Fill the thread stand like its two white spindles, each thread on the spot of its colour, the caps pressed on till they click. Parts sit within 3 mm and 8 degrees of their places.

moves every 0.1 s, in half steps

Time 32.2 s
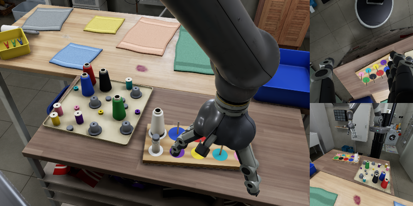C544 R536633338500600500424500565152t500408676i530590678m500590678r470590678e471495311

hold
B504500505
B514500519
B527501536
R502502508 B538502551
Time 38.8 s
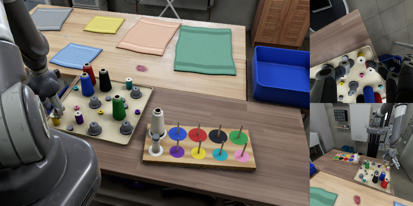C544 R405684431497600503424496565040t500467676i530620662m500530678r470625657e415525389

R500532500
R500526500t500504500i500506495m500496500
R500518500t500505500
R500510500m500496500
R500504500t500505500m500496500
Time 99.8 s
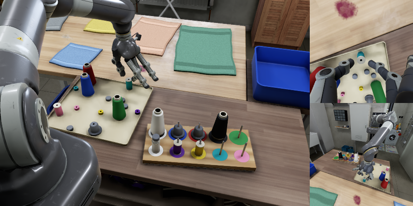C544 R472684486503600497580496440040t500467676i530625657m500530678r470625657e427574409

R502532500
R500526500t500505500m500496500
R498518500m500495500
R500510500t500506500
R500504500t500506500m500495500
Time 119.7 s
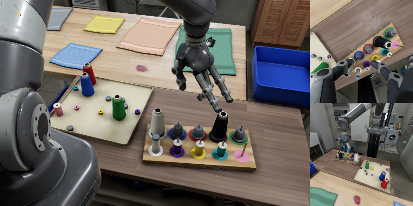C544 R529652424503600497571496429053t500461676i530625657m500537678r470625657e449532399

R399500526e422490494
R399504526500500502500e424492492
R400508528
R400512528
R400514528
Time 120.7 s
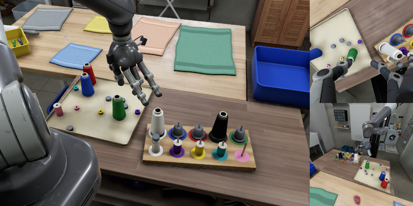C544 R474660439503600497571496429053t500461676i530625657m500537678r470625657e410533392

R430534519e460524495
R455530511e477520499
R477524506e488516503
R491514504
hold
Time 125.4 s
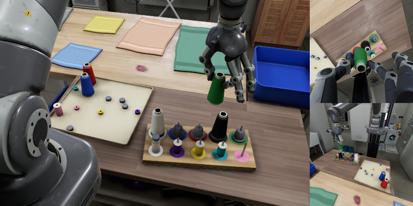C544 R554636417502600497571496429033t500470675i530594676m500526678r470595677e465528394

R593530476
R585544477
R577554479
R554558485
R533554490
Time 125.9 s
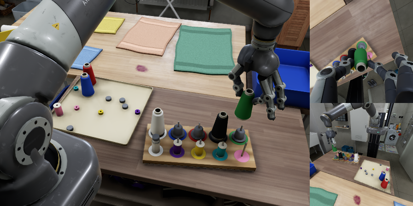C544 R576649411502600497571497429033t500470675i530594676m500526678r470595677e486541394

R514542497
R504528499
hold
R498504500
hold
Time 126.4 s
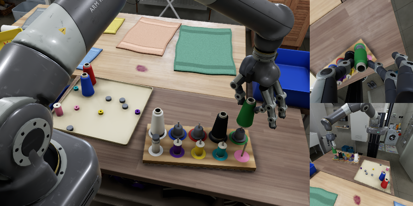C544 R578655410502600497571496429033t500470675i530594676m500526678r470595677e488545394

hold
R499512502
R499526502
R498538500
R500540500
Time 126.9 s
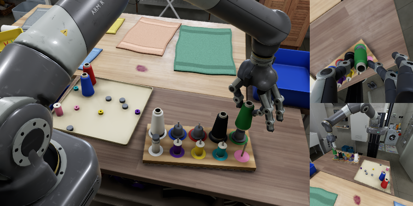C544 R578661411502600497571496429033t500470675i530594676m500526678r470595677e489548395

R500540500e506528507
R500536500502500500500e504526507
R500536500e505522505
R500530500
R500524498
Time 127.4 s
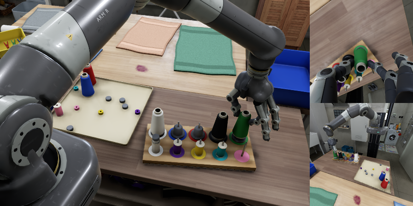C544 R578671411502600498571497429033t500470675i530594676m500526678r470595677e491555396

R500516500
hold
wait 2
Rt500507498m500490497
R500500500t500500501m500499500
Rt500498500m500501500
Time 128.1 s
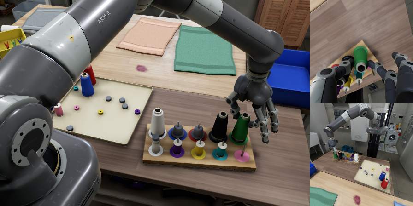C544 R578673411503600498571497429035t500469676i530594676m500527678r470595677e491556396

Rt500497500m500502500
Rt500497500m500503500
Rt500498500
Rt500500499i500506498m500503500r500505497
Rt500500499i500518491r500517491
R498490500t500495500i500520489m500506500r500522486
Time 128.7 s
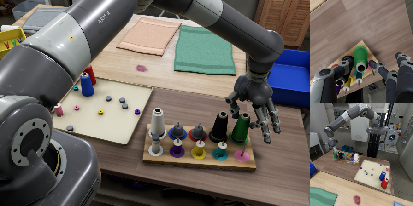C544 R578673411502600498571497429042t500466675i530607671m500532678r470606671e491556396

R498474500i500519487r500519487
R486454503t500504501i500514488m500495500r500515488
R467438508500498500500t500504501m500495500
R442436514t500505500m500495500
R419446522499498502500t500506500m500495500
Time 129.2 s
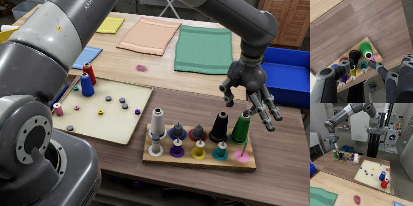C544 R568659413503600499571497430039t500467676i530619662m500530678r470624657e483545397

R405460525499496502500t500503499m500497499
R400472528t500507498i500503497m500490497r500496503
R396482529500498502500t500502499i500505495m500497499r500499500e413466507
R394488528500496502500t500506499i500503497m500492498r500497503
R394496528t500500501i500506495m500500501r500502498
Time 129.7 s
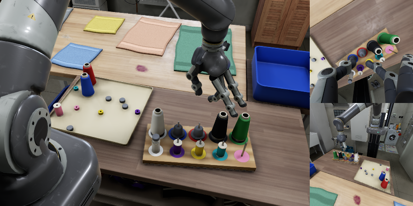C544 R540653421502600500573498432024t500474675i530618663m500521676r470623658e460533398

R396500529499496502500t500504499i500504497m500494499r500497503
R396504529499496502500t500498501i500507493m500505502r500501499
R396508529500496502500i500504497r500505496
R395512527r500505496
R397514527500496502500r500503497e427498495
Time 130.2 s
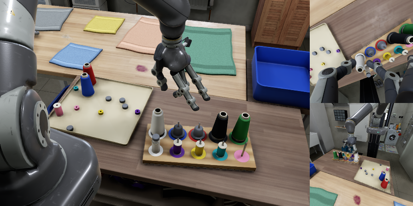C544 R511655428501600500575499434029t500473676i530624657m500525678r470624658e440528396

R398518529e427504495
R398522529r500502498
R397524527500496502500
R399526526
R402530528500496500500
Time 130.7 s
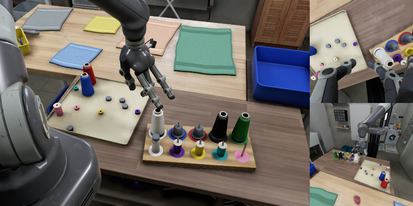C544 R483662436501600500577499437029t500473676i530625657m500525678r470623659e421529394

R401536526
R401540526500496502500
R405544525
R410552526502498501500e450540498
R417562522e453548501
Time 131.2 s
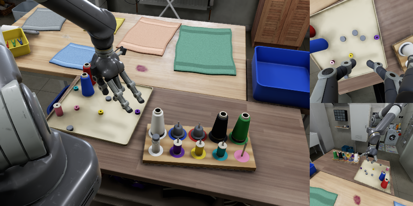C544 R457674443500600500579500439029t500473676i530625657m500525678r470623659e406537392

R429568519500496502500e465550507
R448568515
R467560510
R484546504502500500500
R494528501
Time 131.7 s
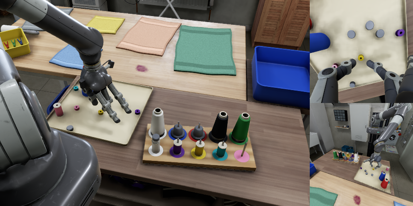C544 R446690446500600500580500440029t500473676i530625657m500525678r470623659e400550395

hold
R502500500
hold
hold
R500508500
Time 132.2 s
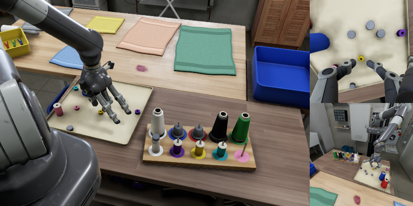C544 R446691446500600500580500440029t500473676i530625657m500525678r470623659e400551395

R500518500
R500526498
R500528498t500504500m500496500r500502498
R500522500t500505500m500495500
R500514502m500495500
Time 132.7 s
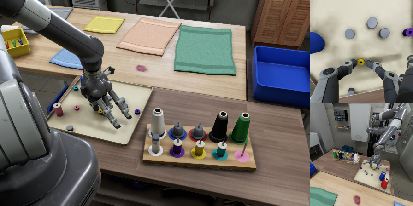C544 R446697446500600500580500440022t500476676i530625657m500522678r470622659e401555397

R500506500t500505500m500495500
Rt500504500m500495500
Rt500505500m500495500
Rt500501500i500499501m500497499r500502498
R500504500t500503498i500494505m500493497r500499501
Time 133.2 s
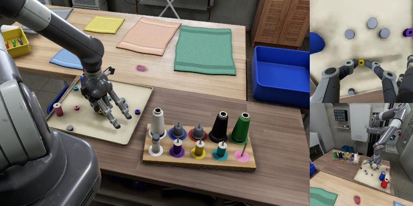C544 R446697446500600501580501440017t500479676i530624657m500519678r470622660e401555397

Ri500493506r500496503
Rt500505499i500492506m500492498r500494505
Ri500492506m500493498r500494504
Ri500492506r500494505
Ri500492505r500495503
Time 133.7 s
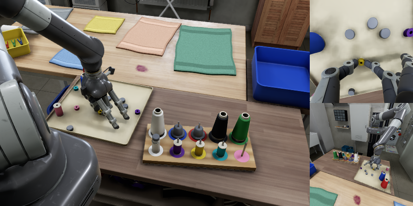C544 R446697446500600501580501440016t500479676i530612667m500518678r470613666e401555397

R502502500i500492505r500495504
R501490498i500493504
R501472498
R505446497t500505498i500497502r500502499
R515428492
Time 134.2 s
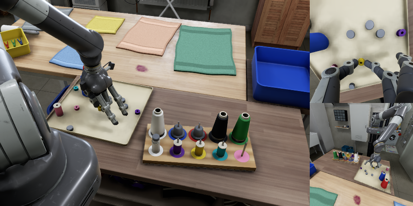C544 R447689445500600501580501440016t500479676i530603672m500518678r470610669e401550395

R529418485
R541414476e513436476
R554420468e520438479
R563428462e531442484
R575440459e538448489
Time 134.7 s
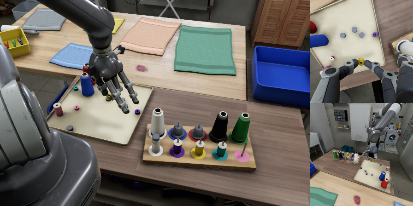C544 R461667437500600501580501440016t500479676i530603672m500518678r470610669e406532390

R578448456e543456492
R581456454e548462495
R583464451e551468498
R587472450e554474501
R587476452e556478503
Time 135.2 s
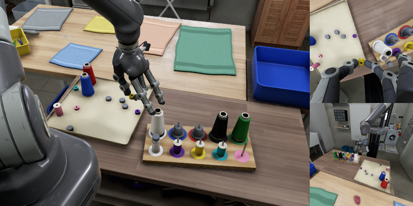C544 R484657424500600501580501440016t500479676i530603672m500518678r470610669e419522388

R589482450e559482504
R589486450e561488506
R588492448e563494507
R591496449e567498506
R591502449e570502508
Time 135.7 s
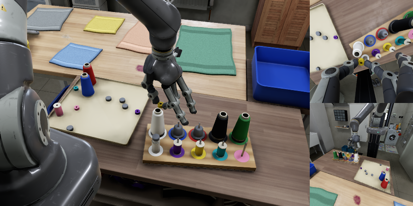C544 R509655410499600501580501440016t500479676i530603672m500518678r470610669e437519390

R589506450e572508509
R588514448e575514511
R587522450e577520510
R583532453e579528510
R576542457e577534510
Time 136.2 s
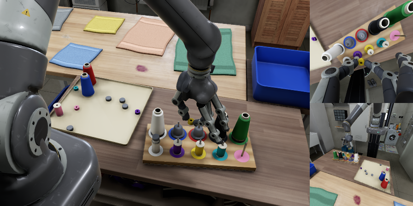C544 R532661397499600500580501440016t500479676i530603672m500518678r470610669e459523392

R558548467e564538511
R536552479
R516544490
R503530497
R500514500
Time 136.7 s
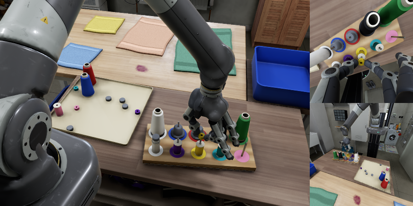C544 R539672393499600500580501440016t500479676i530603672m500518678r470610669e471532395

hold
hold
hold
R498504499502500501500
R498510499
R500510498502500501500
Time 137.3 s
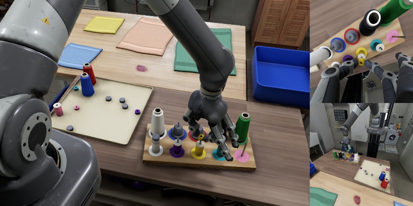C544 R539673393499600501580502440016t500479676i530603672m500518678r470610669e472532395

R500508500
R498508500
R500510500
R500512500
R500514500
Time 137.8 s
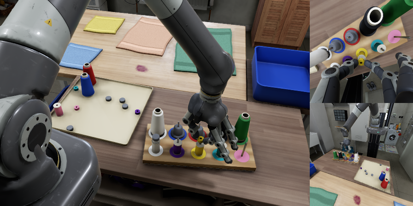C544 R539676393499600502580502440016t500479676i530603672m500518678r470610669e474534395

R500514500
R500516500
R500514500
R499510502
hold
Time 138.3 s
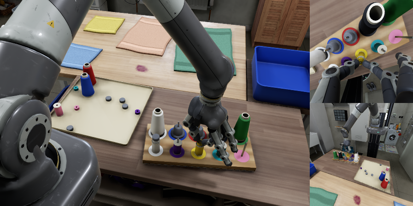C544 R539678393499600502580502440007t500483674i530603672m500513676r470610669e475535396

hold
R499504502r500503498
R496496501t500499500i500505497m500501501r500505496
R491484504t500493501i500515490m500508502r500505496
R479472507500498500500i500516489m500508502r500512490
R455466511500496500500t500489501i500515489m500513501r500513489
